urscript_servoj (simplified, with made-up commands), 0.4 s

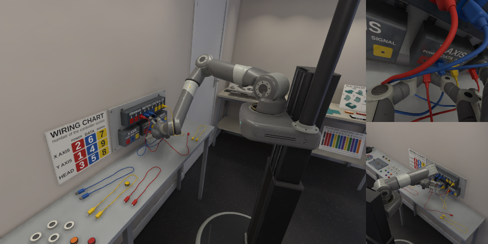R joints 38 80 45 114 58 -101 52, 669 -112 950, 68 -54 -50, -35 -84 43, 8, tips 0 -18 174, 30 96 176, 0 13 177, -30 95 176. Torso joints 949. Base. Camera 250 907 1523, 19 -89 -41, -97 -23 6
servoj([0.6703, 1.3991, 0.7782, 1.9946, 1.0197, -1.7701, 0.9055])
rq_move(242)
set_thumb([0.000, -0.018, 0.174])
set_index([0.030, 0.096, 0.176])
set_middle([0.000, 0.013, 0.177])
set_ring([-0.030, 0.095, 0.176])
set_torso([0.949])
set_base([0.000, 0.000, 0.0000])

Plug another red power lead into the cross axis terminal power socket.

servoj([0.6705, 1.4117, 0.7478, 1.9918, 0.9430, -1.7789, 0.9323])
rq_move(255)
set_thumb([0.000, 0.010, 0.160])
set_index([0.030, 0.095, 0.176])
set_middle([0.000, -0.030, 0.149])
set_base([0.000, 0.000, -0.0004])
